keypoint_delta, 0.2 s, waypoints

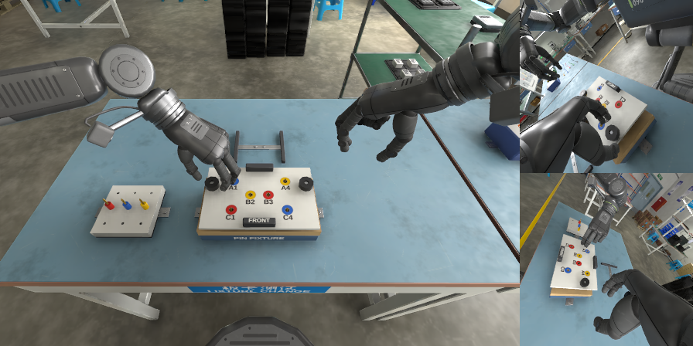R 179 288 279, 0 100 -1, -87 0 50, 45, tips 15 17 124, 24 76 125, 7 77 125, -10 40 66, -22 39 60. L -98 374 278, 0 100 0, -95 0 31, 44, tips 16 -17 124, 24 -76 125, 7 -77 125, -10 -40 64, -22 -39 59. Base. Head 0 44. Camera 1280, 0 79 62, 100 0 0

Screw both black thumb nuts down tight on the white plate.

R500500500496500502504500498t500500500i500500500m500501500r500500500l500500500 L492464500500500500500500500t500500500i500500500m500500500r500500502l500500501 B500500500
